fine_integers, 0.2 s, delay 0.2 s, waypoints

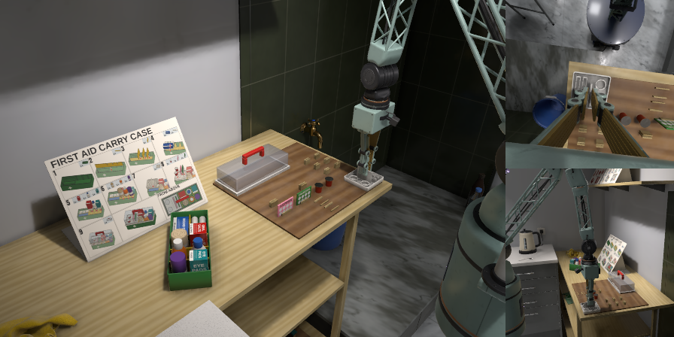R 541 -149 63, 0 0 -100, 1 100 0, 9. Camera -123 1015 847, 62 -58 -52, -69 -73 0
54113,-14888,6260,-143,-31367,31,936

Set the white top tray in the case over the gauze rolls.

54077,-14880,6329,-137,-31415,53,0
